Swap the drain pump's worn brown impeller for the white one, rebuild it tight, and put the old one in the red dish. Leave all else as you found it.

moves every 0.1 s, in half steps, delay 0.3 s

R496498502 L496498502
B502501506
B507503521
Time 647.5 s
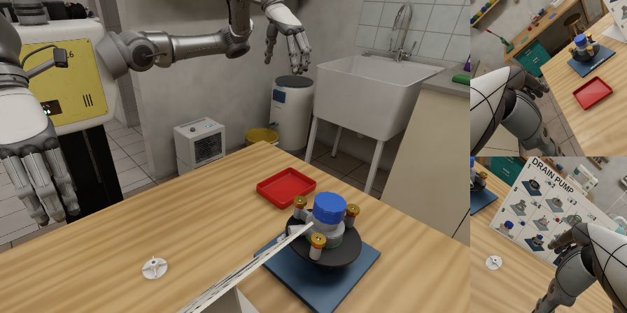C532 R436570329500600500561500420104t509490633i525612635m507613635r489613631e346530304 L534551440500600500439500580104t509510633i525388635m506387635r489387631e501551531

R500500500 B514505539
B519507552
B521508556
B519507552
B514505539
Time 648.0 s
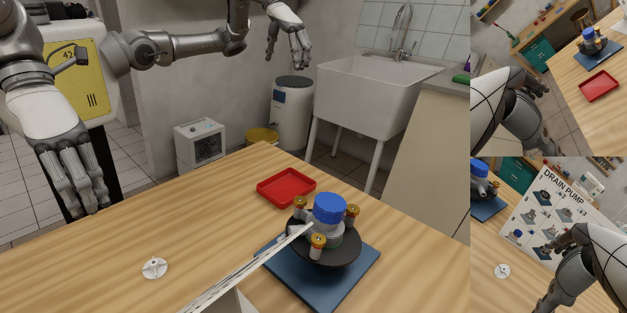C532 R448570333500600500567500425104t509490633i525612635m507613635r489613631e358530301 L537551451500600500433500575104t509510633i525388635m506387635r489387631e499551537

B507503521
hold
hold
hold
hold
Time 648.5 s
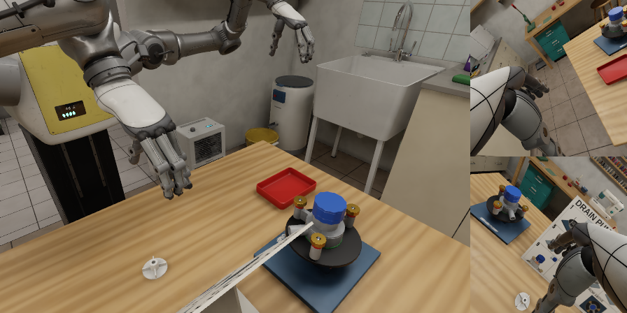C532 R471570342499600500576500435104t509490633i525612635m507613635r489613631e388529297 L543551471500600500424500565104t509510633i525388635m506387635r489387631e492552552

hold
hold
L496496499
hold
hold
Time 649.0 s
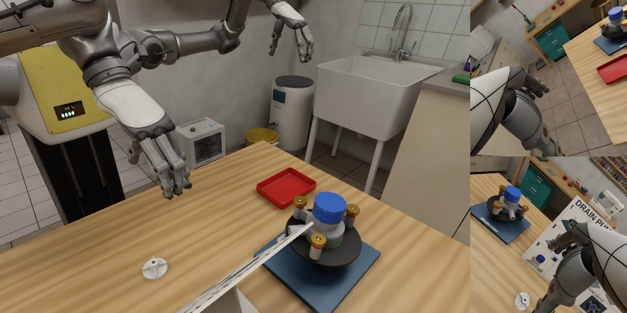C532 R471570342500600500576500435104t509490633i525612635m507613635r489613631e389530298 L543551471500600500424500565104t509510633i525388635m506387635r489387631e492551552

hold
hold
R497502507504500499500
R498506519514500499500e500508498
R499512533524502499500e500508498
R498516547536504498500e498510498
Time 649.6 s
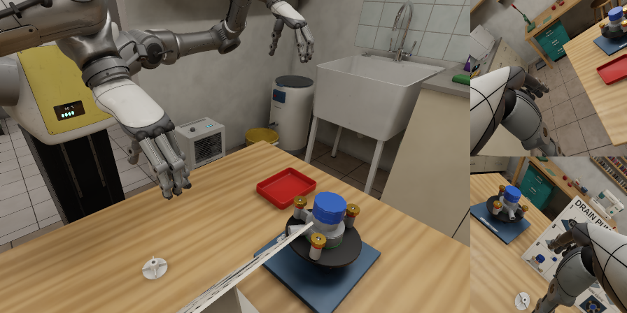C532 R470570342500600500576500435104t509490633i525612635m507613635r489613631e388530298 L543551471500600500424500565104t509510633i525388635m506387635r489387631e492551552

R499518564549508498500e495520495
R500512578561512499500e495522495
R501502590574516501500e492528493
R502488596584524502500e491530494
R508470594596534508500e488536492
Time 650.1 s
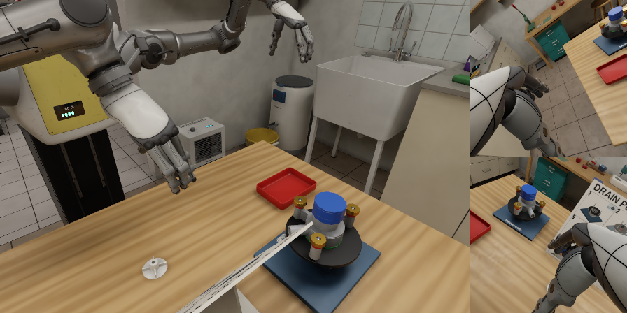C532 R471574355501595530574520435104t509490633i525612635m506613635r489613631e388532297 L543551471500600500424500565104t509510633i525388635m506387635r489387631e492551552

R516448586607542514500e484536491
R531428569617550520500e484542491
R547412539625560528500e484544493 Le502496500
R566404500631568537500e484544493
R584408451637576546500e480546494
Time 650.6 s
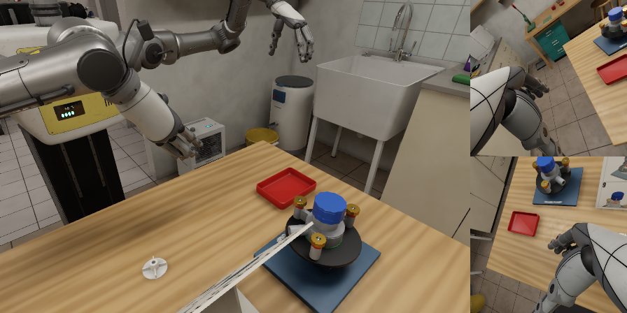C532 R474565382515543589553573456104t509490633i525612635m506613635r489613631e386539296 L543551471500600500424500565104t509510633i525388635m506387635r489387631e492551552

R597422408640580552500e483546496
R599440381641578558500e489540498
R593454380642572560500e502524502
R582470388640568562500e517510504
R572500395637564565500
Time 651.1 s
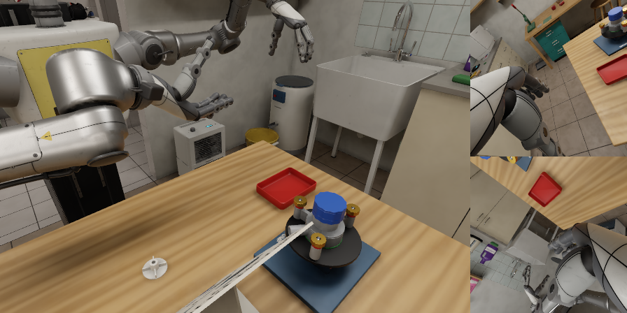C532 R498539372572461557513589543104t509490633i525612635m506613635r489613631e382548294 L543551470500600500424500565104t509510633i525388635m506387635r489387631e492551552

R558514416634560563500
R544518456628552563500
R529518494621548560500
R516524519611548558500e549454518
R502538528598548559500e545446521
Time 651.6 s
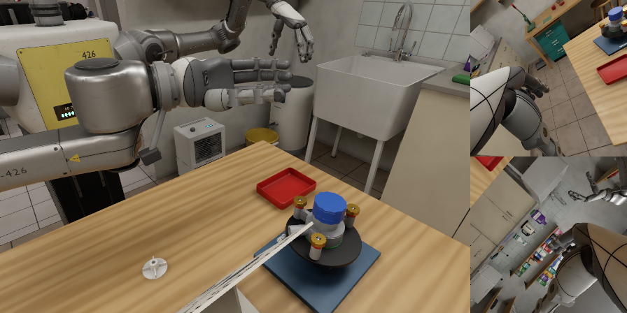C532 R519538342596502471529501596104t509490633i525612635m506613635r489613631e386549295 L543551470500600500424500565104t509510633i525388635m506387635r489387631e492551552

R488558519588550559500e537458519
R474582502578554557500e526472515
R462594486565556556500
R455594481553556554500
R450584488541550548500
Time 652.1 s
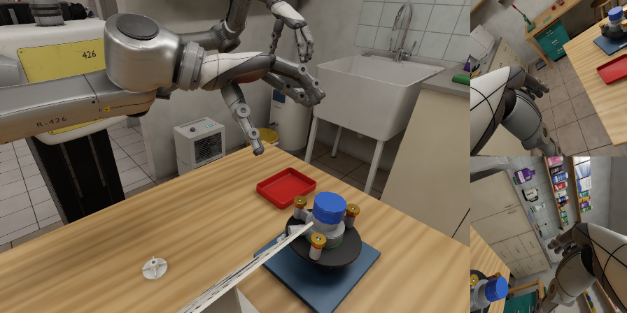C532 R520553346559576473577457548104t509490633i525612635m506613635r489613631e397538300 L543551471500600500424500565104t509510633i525388635m506387635r489387631e492551552

R452570494532542542500
R456554497524536534500e509494504
R463538498516528527500e507488505
R473524500510518518500
R484514499506510511500
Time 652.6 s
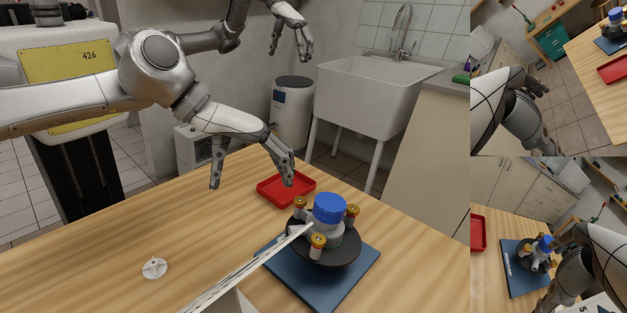C532 R508577343512599494599488494104t509490633i525612635m506613635r489613631e399537301 L543551471500600500424500565104t509510633i525388635m506387635r489387631e492551552

hold
hold
hold
hold
hold
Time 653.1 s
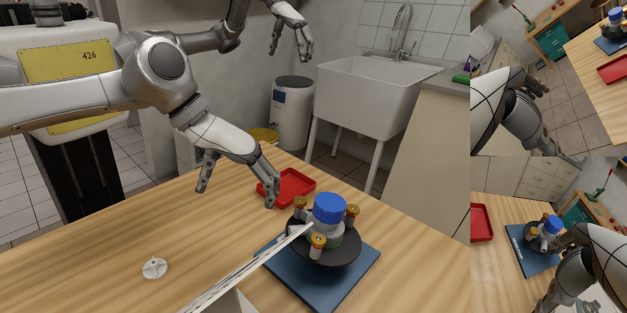C532 R503582343500600501598500482104t509490633i525612635m506613635r489613631e400536302 L543551470500600500424500565104t509510633i525388635m506387635r489387631e492551552

R496496501
hold
hold
R496498499
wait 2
Ri498500500m499490500r500496501
Ri495500500m499463491r499475499
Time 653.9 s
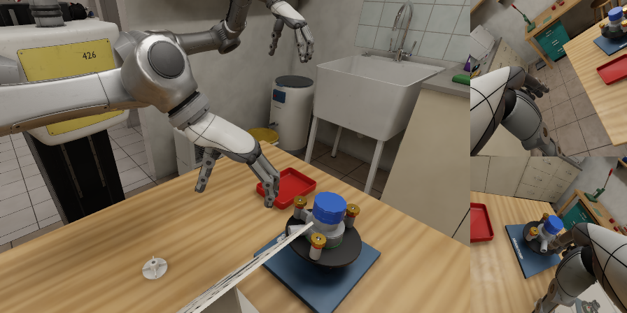C532 R502581343500600500598500482104t509490633i525612635m506613635r489613631e400535302 L543551471500600500424500565104t509510633i525388635m506387635r489387631e492551552

Ri493500500m499442467r499439478
Ri494500500m501450450r500437450
Rm501474461r502462445
Rm501493478r502490464
Rm500498492r501501488
Rr500500495
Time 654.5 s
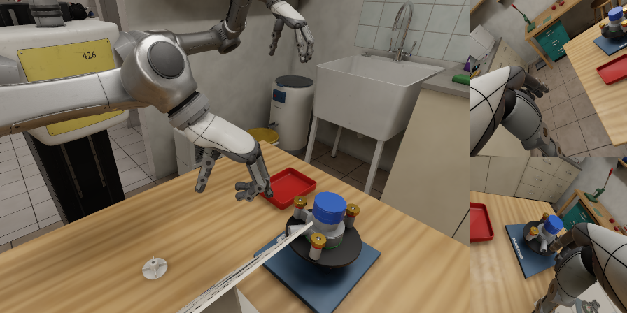C532 R502581343500600500598500482077t509490633i518612635m505554603r488553609e400535302 L543551471500600500424500565104t509510633i525388635m506387635r489387631e492551552

Rr500500498
R511502494500502500500t501505501i500492501
R535508482500510500500t501509501i499489501
R563518468498518500500t502511501i500487501
R587526457498524498500t502510500i500489499
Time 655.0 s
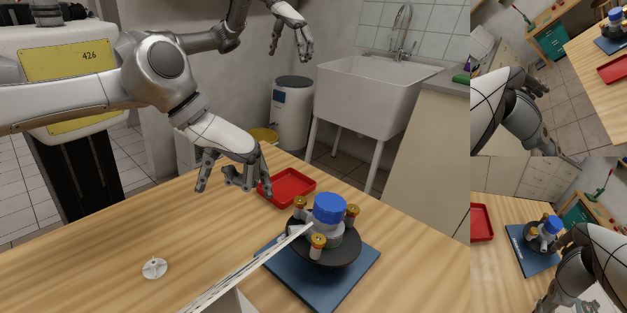C532 R502581343500600500598500482073t509490633i517612634m506547581r489543572e400535302 L543551471500600500424500565104t509510633i525388635m506387635r489387631e492551552

R602530452500526498500t502509499i500489496
R606530449500528498500t502509496i500490492e585522562
R594526453497526497500t502510493i500491490e577518563
R574520462497522497500t502510490i500491492e561514556
R546514474497514497500t502510492i500490496
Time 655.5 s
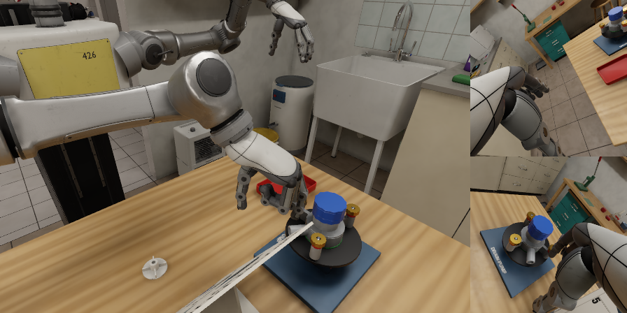C532 R521587335499600501594501467049t511505634i517593634m506547581r489543572e413540310 L543551471500600500424500565104t509510633i525388635m506387635r489387631e492551552

R520502488t502510495i500496499
R501498496497502497500t501508498i500496500
R496496499i500497500
Rt499497503i501496499m501500499r500500499
Rt500509499i503484494m501500497r500500497
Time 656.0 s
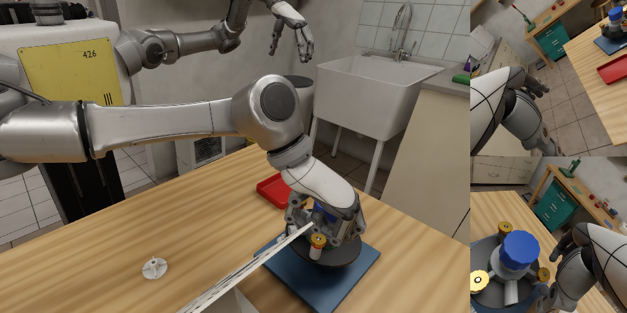C532 R538592327499600500588501453025t515521623i517578624m506547581r489543572e427542322 L543551471500600500424500565104t509510633i525388635m506387635r489387631e492551552

Rt499496499i500499500m500501500r499500500
Rt500499498m500500501r500500501
Rt500499500
hold
hold
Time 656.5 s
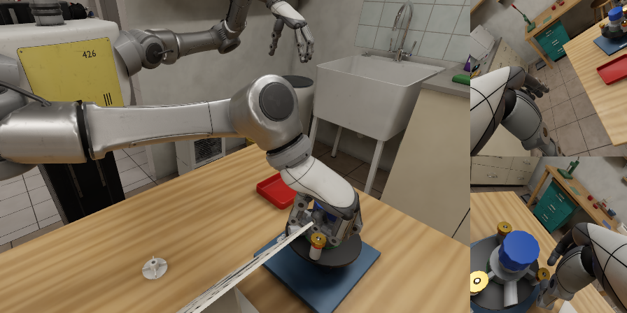C532 R538592327500600500588500452013t516528623i519567620m507547579r489543570e426542321 L543551471500600500424500565104t509510633i525388635m506387635r489387631e492551552

hold
hold
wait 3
R496504499500508500500
R493510497500518500500
R493512497500536500500
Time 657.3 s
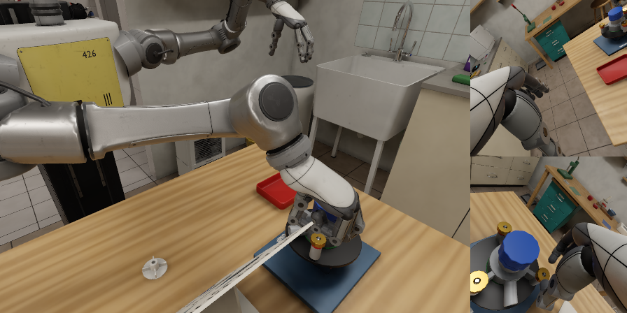C532 R538592327500600500588500452018t516527622i517574623m507547580r489543571e426542321 L543551471500600500424500565104t509510633i525388635m506387635r489387631e492551552

R496510499500550500500
R498508502500554500500
R496508501498550500500
R496510501498536500500
R496510501498522500500t500502500i500499500
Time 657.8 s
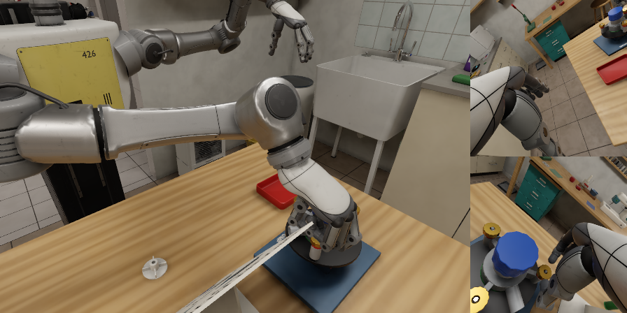C532 R537594326500600500571500429018t516527622i517574623m507547580r489543571e429544325 L543551470500600500424500565104t509510633i525388635m506387635r489387631e492551552

R496506501498510500500t501506500i501495500
R496502499
Rt501506500i501495500
Rt500500499i500495500
Rt501507498i501494498m500500499r500500499
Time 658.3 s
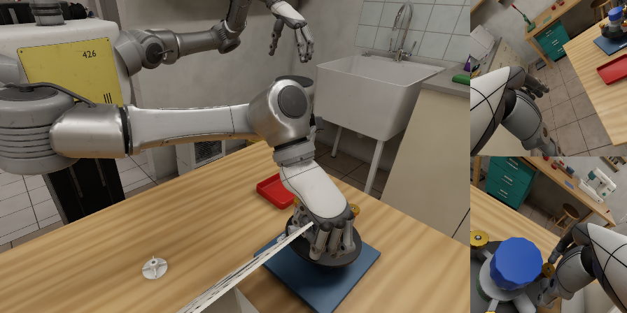C532 R537597326500600500552500415013t516530623i518572623m507547580r489543571e434546331 L543551470500600500424500565104t509510633i525388635m506387635r489387631e492551552

Rt501514495i502487494m500500496r500500497
Rt502521493i503482491
R498496500500494500500t502520493m500500496r500500497
R498496500502456500500t502520493m500500497r500500497e475494469
R498498498502416500500t502520493m500500497r500500497
R498498498502396500500t502520493m500500497r500500497
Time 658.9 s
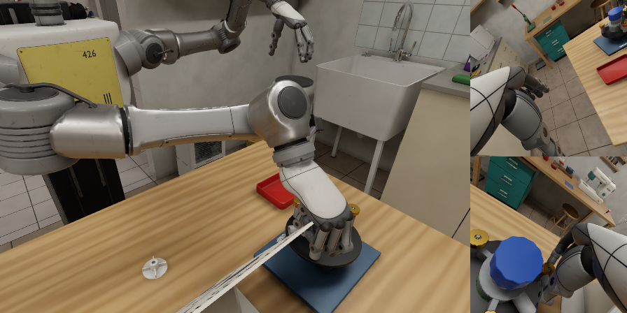C532 R537597326500600499553500415009t517533622i518568623m507547577r489543569e434546331 L543551470500600500424500565104t509510633i525388635m506387635r489387631e492551552

R498496500502406498500t501514496i503486494e465500460 Le500498502
R499496504502478498500t500504499i501495498m500500501r500500501
R499498504502558500500t500499500i500500501
R499498504500600500500t500499500i500501500
R497498505498602498500t500504499i500498499m500500506r500500505
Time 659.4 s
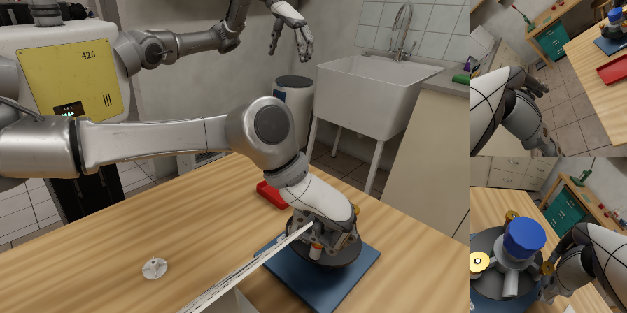C532 R537597325500600499594500467008t517534622i518569623m507547572r489543565e425545320 L543551470500600500424500565104t509510633i525388635m506387635r489387631e492551552

R496498501498566498500t501512497i502489496m500500503r500500503e544496554
Rt502519494i503482492m500501499r500501499
R493496495498504500500t502519493i504480491m500500497r500500497
R493498495498492500500t502517494i503483492m500500497r500500497
R493498495498458500500t501519493i502482491m500500497r500500497
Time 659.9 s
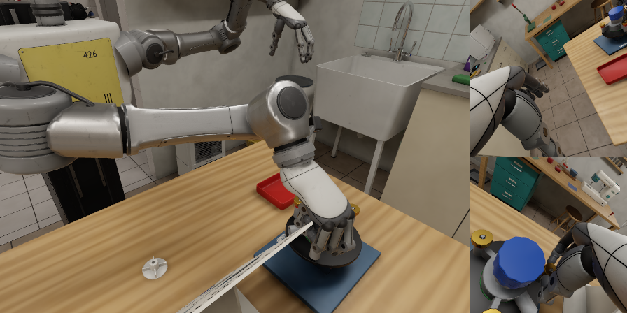C532 R538597327501600500554500416009t517533622i518569623m507547578r489543569e434545330 L543551471500600500424500565104t509510633i525388635m506387635r489387631e492551552

R493498495500422502500t502519493m500500497
R492498493500402502500t502519493m500500497r500501497
R492496493502402500500t502518493m500500497r500501497
R494496493502436498500t502518493m500500497e479500478
R496496493501474496500t502518494m500501497r500501498
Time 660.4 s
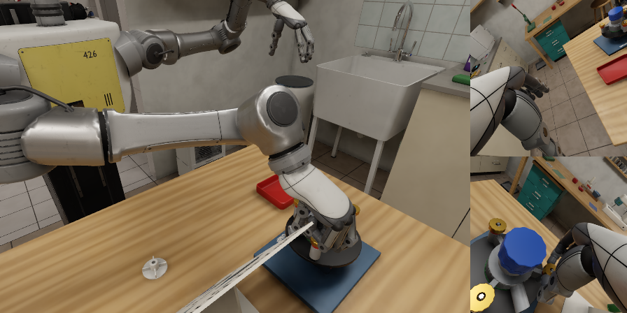C532 R538597327499600499581500442008t517534622i518568623m507547572r489544564e429545325 L543551471500600500424500565104t509510633i525388635m506387635r489387631e492551552

Rt502519494
Rt502519494m500501499r500501499
Rt501514495i502486494
Rt501505498i501495498
Rt500500499i500501500r500499501
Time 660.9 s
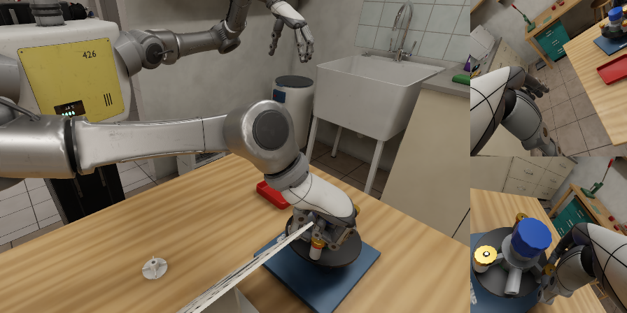C532 R538597327501600499597499477008t517534622i518568623m507548568r489546561e424545319 L543551471500600500424500565104t509510633i525388635m506387635r489387631e492551552

Rt500499500
hold
Rt500500499i500501500
R495498497t500498500i500502500
Rt499497500i499503500
Ri499503499
Rt500499500i500501500m500499503r500500502
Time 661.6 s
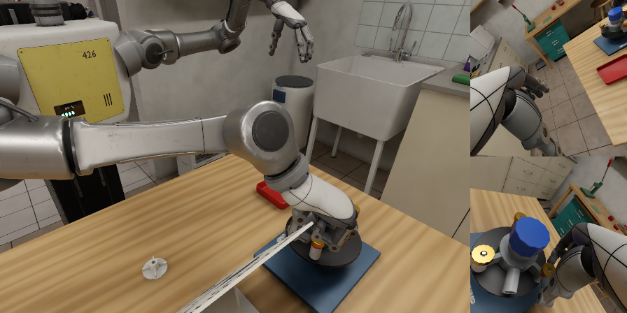C532 R538597326501600500597499477013t516531622i518571624m507548568r489545561e424545318 L543551470500600500424500565104t509510633i525388635m506387635r489387631e492551552

R496498501500502500500m500499506r500499506
R496498501500512500500m500500506r500499506
R498498502500524500500m500500507r500499506
R498498502500534500500t500499500m500500506r500499504
R496498499500536500500i500501500m500499505
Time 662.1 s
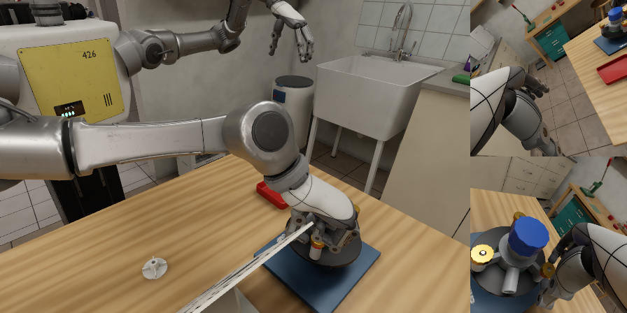C532 R537597326501600500597499476016t516528622i518573623m507547571r489545564e423545318 L543551470500600500424500565104t509510633i525388635m506387635r489387631e492551552

R489498488500524500500r500500502
R481498478
R468498484500502500500
R464496502
R484496522e500492498
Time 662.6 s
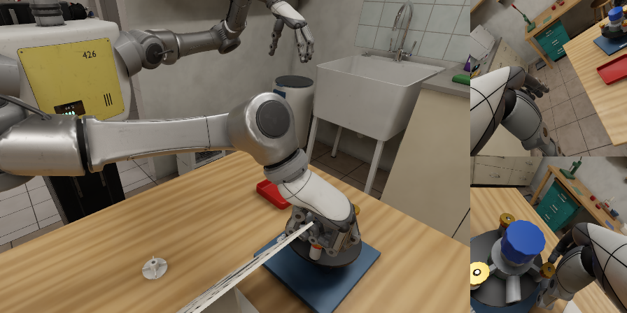C532 R537597325500600500588500453017t516528622i518574624m507547580r489543571e425545320 L543551471500600500424500565104t509510633i525388635m506387635r489387631e492551552

R510498535
R521500542
R524500546i501494499
R537498521i502490498
R548496484i501490498
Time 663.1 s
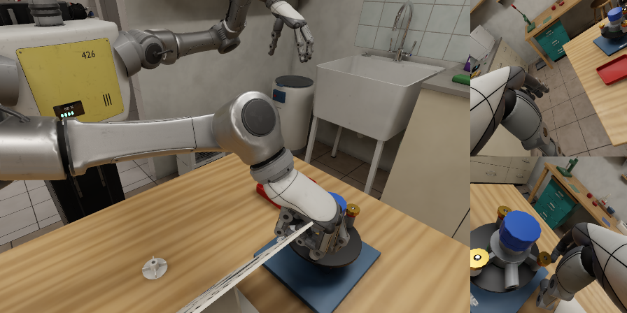C532 R533597326500600499587499451019t516528622i517579625m507547580r489543571e422544317 L543551470500600500424500565104t509510633i525388635m506387635r489387631e492551552

R527496464i500498499
R494498462i500501500
R476498454
R470498447t501505500
R456500477t502509499e468494464
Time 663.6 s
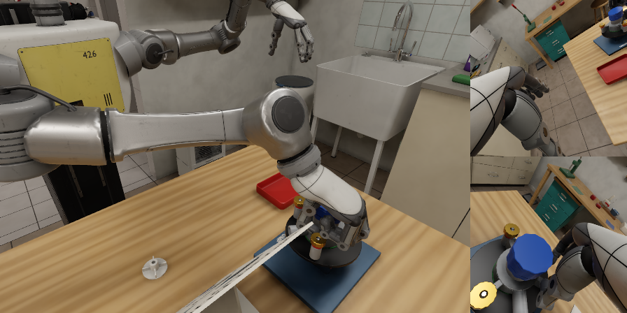C532 R542597328500600500588501452017t516526622i518572623m507547580r489543571e431545326 L543551471500600500424500565104t509510633i525388635m506387635r489387631e492551552

R445500518
R468496540t500501500
R501494543t500499500
R517498543
R522500546
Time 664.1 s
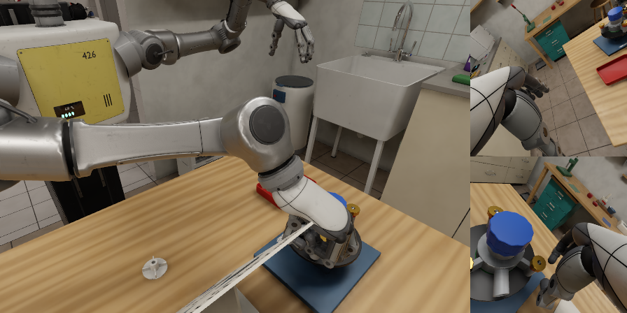C532 R533597322501600500588499452015t516529622i518573623m507547580r489543571e422545317 L543551470500600500424500565104t509510633i525388635m506387635r489387631e492551552

R537500519i502490498
R548496484i501490498
R527496464i500498500
R494498462i500501500
R475498452
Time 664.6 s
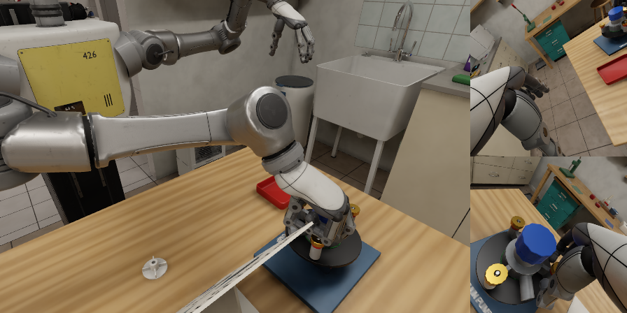C532 R538597331500600500588500452017t516528622i518574623m507547580r489543571e427545322 L543551471500600500424500565104t509510633i525388635m506387635r489387631e492551552

R470498447t501505500e476496474
R456500477t502509499
R445500520
R466498540t500501500
R501494543t500499500
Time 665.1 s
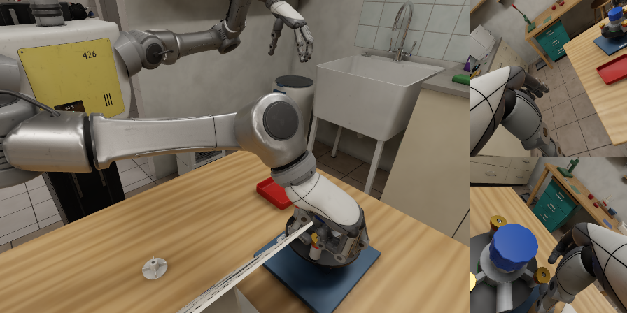C532 R539597322500600500588500452020t515524623i518573623m507547580r489543571e427545322 L543551471500600500424500565104t509510633i525388635m506387635r489387631e492551552

R519498543
R524500546i501495499
R537498521i502490498
R548496484i501491498
R527496464i500498500e527496529
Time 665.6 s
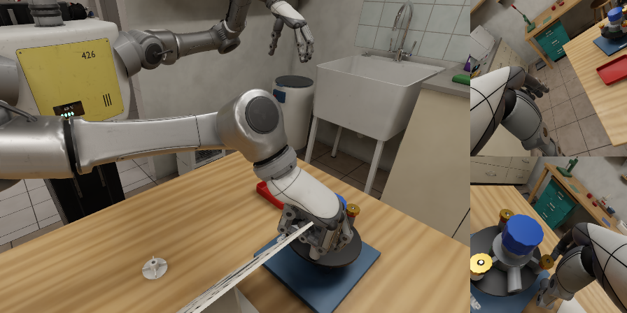C532 R534597327501600500587499451020t516528622i516582625m507547580r489543571e424545319 L543551470500600500424500565104t509510633i525388635m506387635r489387631e492551552

R494500460i500501500
R475498452
R472498447t501506500
R474498473t502510499
R473500510
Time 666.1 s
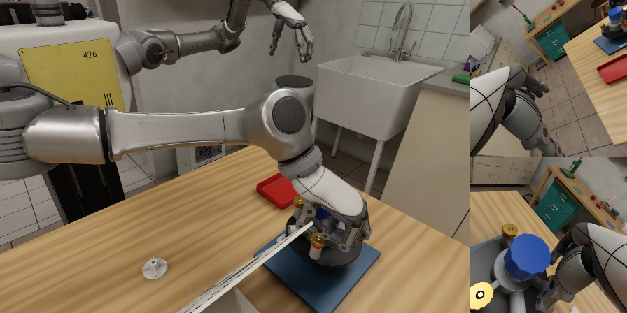C532 R542597327500600500588500453021t515523622i518572623m507547580r489543571e430545325 L543551471500600500424500565104t509510633i525388635m506387635r489387631e492551552

R479496519t500501500
R488496511t500499500
Rt500498500
hold
hold
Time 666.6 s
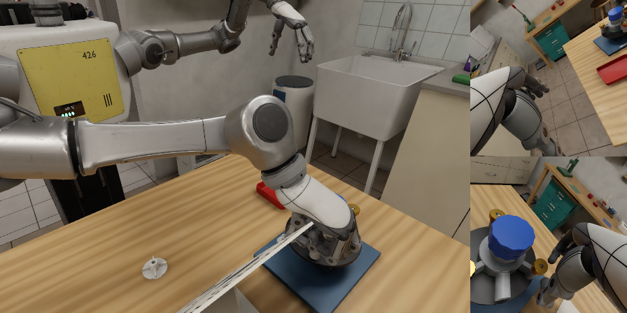C532 R536597323500600500588499452014t516530622i518573623m507547580r489543571e424545319 L543551470500600500424500565104t509510633i525388635m506387635r489387631e492551552

hold
R480496504
R468496511
R482498522
R509498533
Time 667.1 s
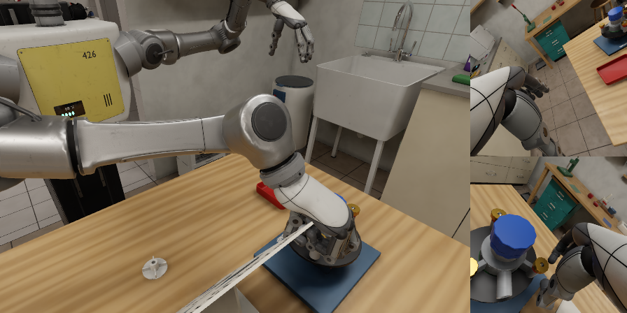C532 R536597323500600500588500452016t516528622i518573623m507547580r489543571e424545319 L543551470500600500424500565104t509510633i525388635m506387635r489387631e492551552

R521498542i500499500
R525500548
R537498521i501490498e539496541
R550496483i501490498
R527496462i500498500
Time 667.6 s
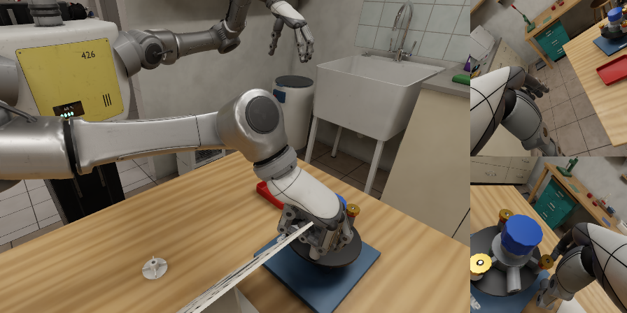C532 R534596327500600500587500451020t516528622i516582625m507547580r489543571e424545319 L543551470500600500424500565104t509510633i525388635m506387635r489387631e492551552

R494500460i500501500
R475498452
R470498447t501505500
R457500479t502510499
R445500520
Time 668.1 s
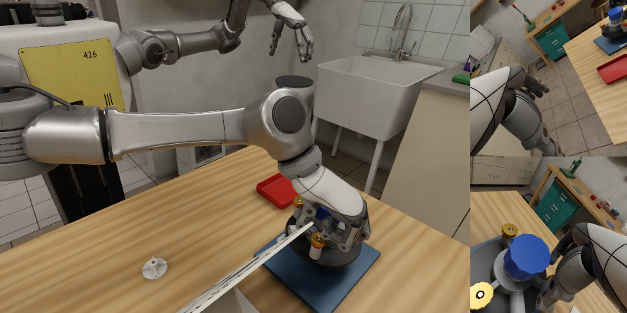C532 R542597327500600500588500452021t515523622i518572623m507547580r489543571e430545325 L543551471500600500424500565104t509510633i525388635m506387635r489387631e492551552

R468496540t500501500
R501494543t500499500e519494514
R517498543
R522500546t500499500i501495499
R537498519i502490498
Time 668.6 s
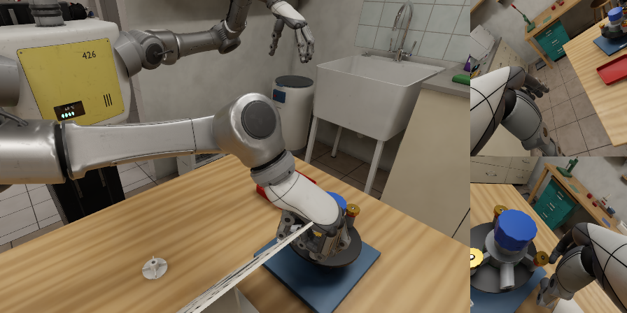C532 R532597324501600499588499452015t516529622i517574623m507547580r489543571e421545316 L543551470500600500424500565104t509510633i525388635m506387635r489387631e492551552

R550496483i501490498
R527496464i500498500
R494500462i500501501
R475498452
R470498445
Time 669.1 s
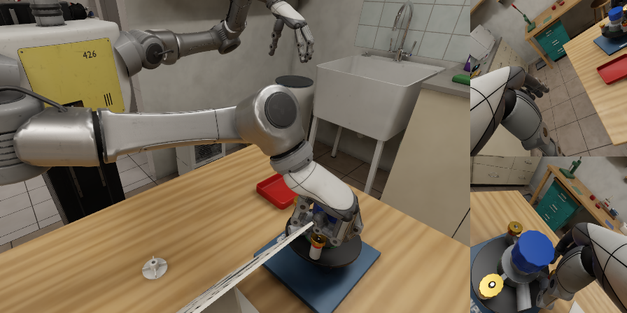C532 R541596329500600500588500452016t516528622i518572623m507547580r489543571e430545325 L543551471500600500424500565104t509510633i525388635m506387635r489387631e492551552

R456498477t502509499e468494464
R445500520t501506499e463492459
R466496540t500501500
R501496543
R519496543
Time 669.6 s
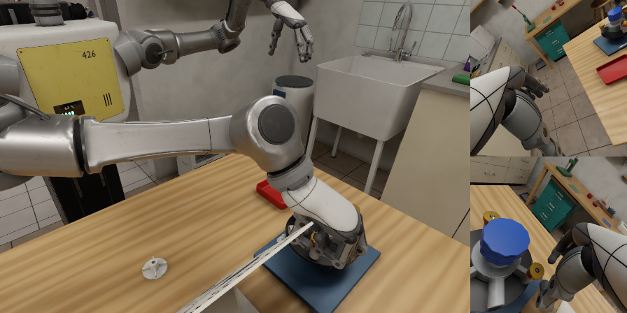C532 R537597321500600500588500452017t516527622i518573624m507547580r489543571e424545319 L543551470500600500424500565104t509510633i525388635m506387635r489387631e492551552

R522498546i501495498
R537498519i502490497
R550496483i501491497
R527498464i500498500
R494500462i500501501
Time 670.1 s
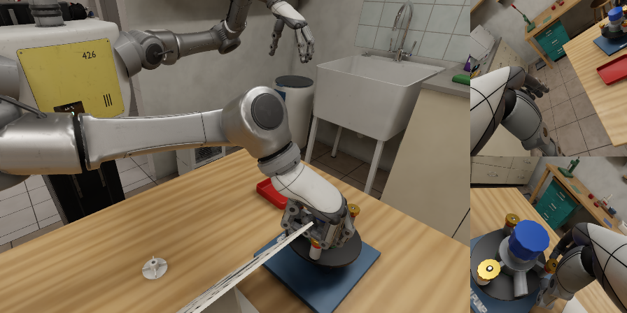C532 R536596330500600500588500452019t516528622i517580625m507547580r489543571e425545320 L543551470500600500424500565104t509510633i525388635m506387635r489387631e492551552

R475498452
R470498445i500501500e480498474
R454500475t502509499e467492462
R443500518t501507499
R466496540t500501499
